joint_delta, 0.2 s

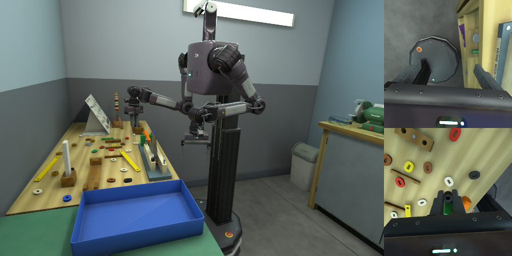R joints -4 -1 3 114 -3 -110 64, 417 -235 906, 0 -1 -100, -89 -45 0, 16. L joints -47 -2 2 135 8 -88 58, 222 240 850, 0 0 -100, 93 -36 0, 110. Torso joints 809. Base. Camera 671 1101 1252, -43 -87 -26, -90 43 5

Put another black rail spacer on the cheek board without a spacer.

R482495427516482501504484 B500500500
